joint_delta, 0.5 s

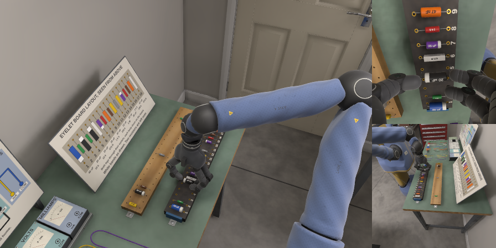R joints 2 127 10 126 -64 45 -34, 506 -441 902, -1 20 -98, -100 9 3, 41, tips 0 -32 159, 15 34 161, -15 29 159. Torso joints 354. Base. Camera 232 147 1945, 28 -60 -75, -91 -42 0

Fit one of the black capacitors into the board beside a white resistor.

R500495497502501496505485t500503499i500495498m500500500 B500500500
